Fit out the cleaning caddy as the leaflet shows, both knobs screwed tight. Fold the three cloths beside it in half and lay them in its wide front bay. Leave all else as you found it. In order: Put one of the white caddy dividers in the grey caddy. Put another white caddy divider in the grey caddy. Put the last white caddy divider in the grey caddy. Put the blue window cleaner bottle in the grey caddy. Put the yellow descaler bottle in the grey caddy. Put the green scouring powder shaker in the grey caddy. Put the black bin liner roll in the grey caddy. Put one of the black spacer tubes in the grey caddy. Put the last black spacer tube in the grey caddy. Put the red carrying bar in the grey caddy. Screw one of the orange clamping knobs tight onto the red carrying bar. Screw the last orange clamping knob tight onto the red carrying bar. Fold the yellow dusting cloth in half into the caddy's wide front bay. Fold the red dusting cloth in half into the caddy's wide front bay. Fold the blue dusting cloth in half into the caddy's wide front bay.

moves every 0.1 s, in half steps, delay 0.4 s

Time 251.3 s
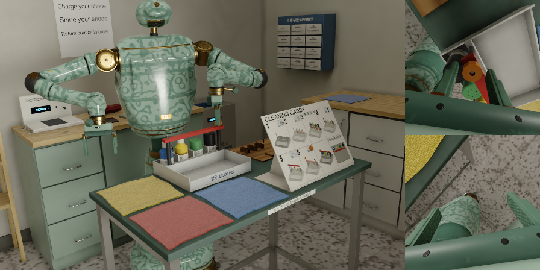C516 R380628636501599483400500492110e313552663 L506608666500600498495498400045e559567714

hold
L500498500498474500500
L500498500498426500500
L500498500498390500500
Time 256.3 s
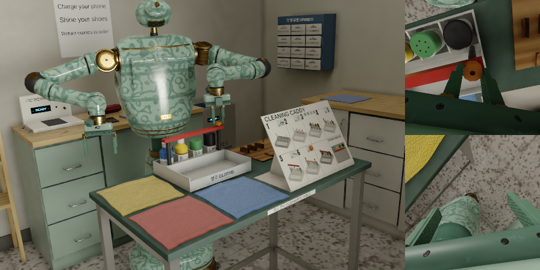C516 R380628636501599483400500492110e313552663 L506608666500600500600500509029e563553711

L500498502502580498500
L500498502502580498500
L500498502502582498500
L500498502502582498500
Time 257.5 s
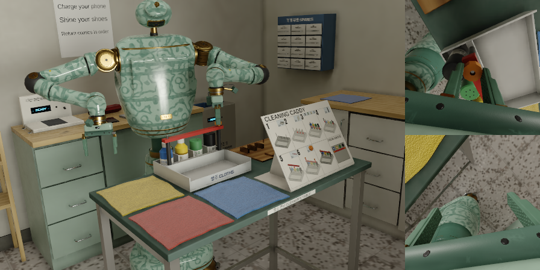C516 R380628636501599483400500492110e313552663 L506608666501600499498499400029e561561713

hold
hold
hold
hold
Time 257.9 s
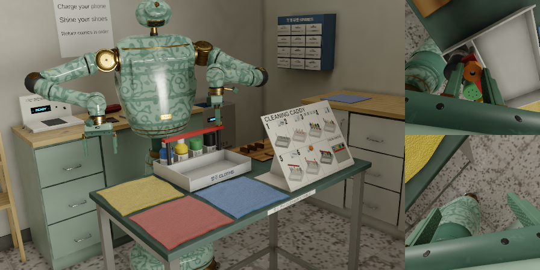C516 R380628636501599483400500492110e313552663 L506608666500600500495500400029e560564713

hold
L500498500500478500500
L500498500498430500500
L500498500498392500500
L500500500498380500500
L500500500498378500500
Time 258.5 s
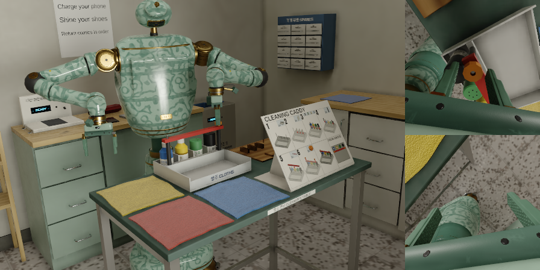C516 R380628636501599483400500492110e313552663 L506608666501600500494500400045e560565714

L500498502498376500500
L500498502498378500500
L500498500498378500500
L500500500498380500500
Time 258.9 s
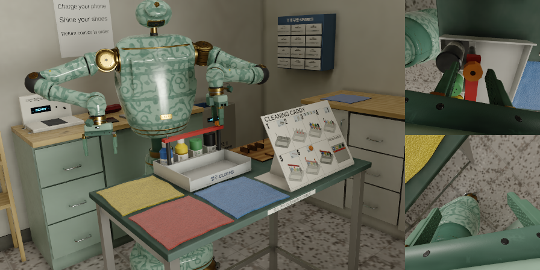C516 R380628636501599483400500492110e313552663 L506608666501600500557499418045e561561712

L500500500498378500500
L500498500498378500500
L500498502498376500500
L500500502498376500500
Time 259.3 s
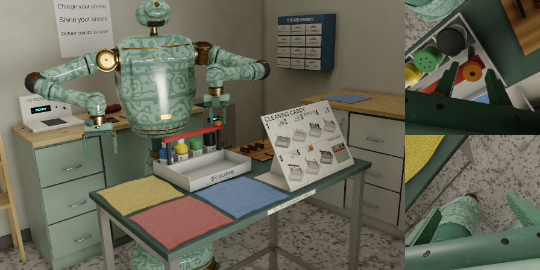C516 R380628636501599483400500492110e313552663 L506608666501600500600499493045e562555711

L500500502498378500500
L500498500498400500500
L500498500500448500500
L500500500500486500500
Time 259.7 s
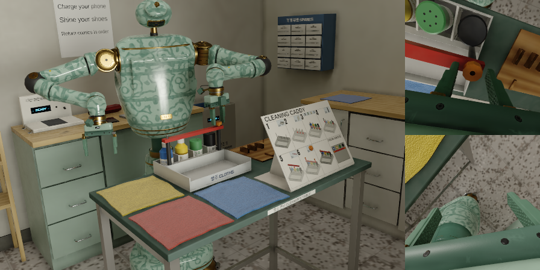C516 R380628636501599483400500492110e313552663 L506608666501600501567499574045e563550710

hold
hold
hold
L500498500500500500494
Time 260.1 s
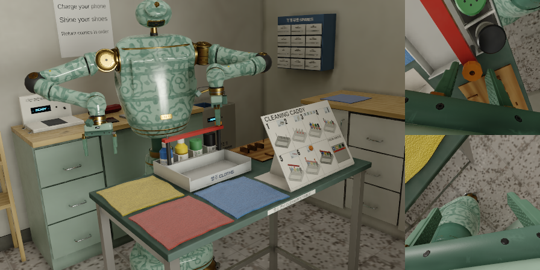C516 R380628636501599483400500492110e313552663 L506608666501600501506499600045e563547710

hold
L500498500500500500494
hold
L500500500500500500494
hold
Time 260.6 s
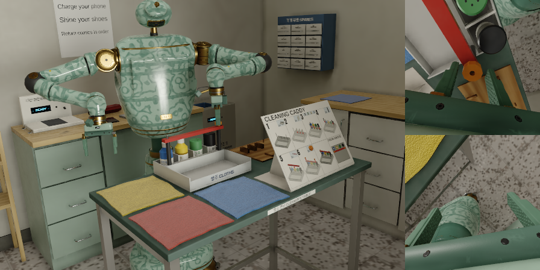C516 R380628636501599483400500492110e313552663 L506608666501600501505499600039e563547710

L500500500500500500494
hold
hold
hold
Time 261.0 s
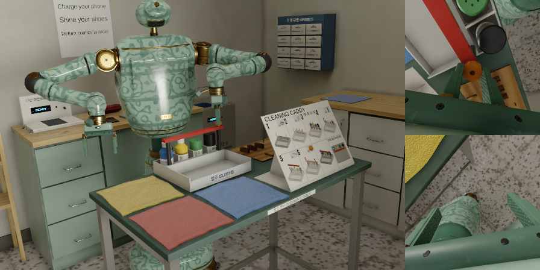C516 R380628636501599483400500492110e313552663 L506608666501600501505499600029e563547710

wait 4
L500500500500516500500
L500500500500546500500
L500500500502570500500
L500500500502578500500
L500500502502578500500
L500500502502578498500
L500500502502564498500
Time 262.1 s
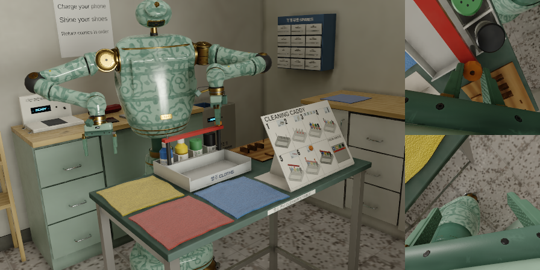C516 R380628636501599483400500492110e313552663 L506608666501600501520499598029e563548710

L500500502502534498500
hold
hold
L500500502502500500516
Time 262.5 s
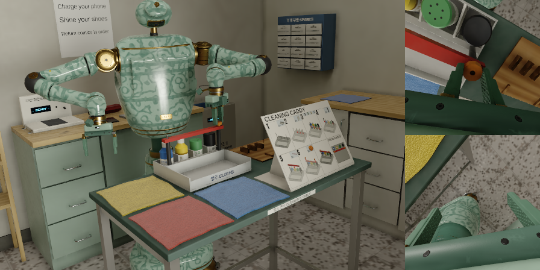C516 R380628636501599483400500492110e313552663 L506608666501600500570499571029e563550711

hold
hold
L500498500
hold
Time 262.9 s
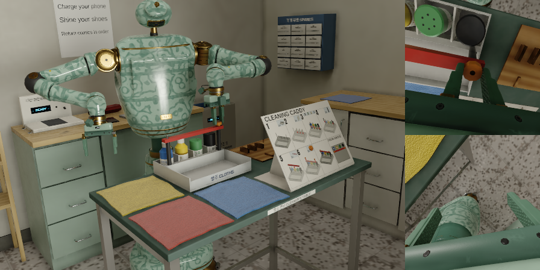C516 R380628636501599483400500492110e313552663 L506608666501600500580499560029e563551711

hold
hold
L498502500
L498506500
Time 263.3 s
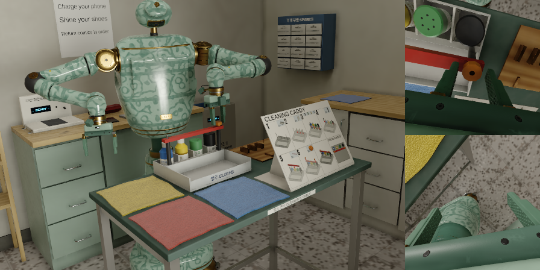C516 R380628636501599483400500492110e313552663 L506608666501600500580499560045e563551711

hold
hold
hold
L500498500500500498494
hold
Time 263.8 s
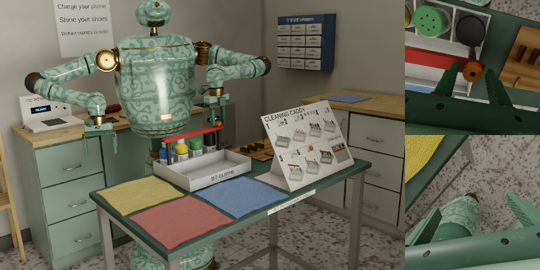C516 R380628636501599483400500492110e313552663 L506609666501600501580499560045e563551710

L500500500500500500494
hold
L500500500500500500494
hold
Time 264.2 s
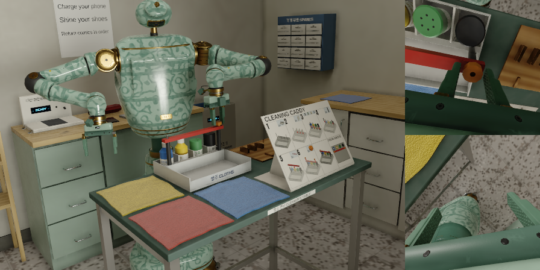C516 R380628636501599483400500492110e313552663 L506609666502600500580498560039e563551710

L498498500500500500494
hold
hold
hold
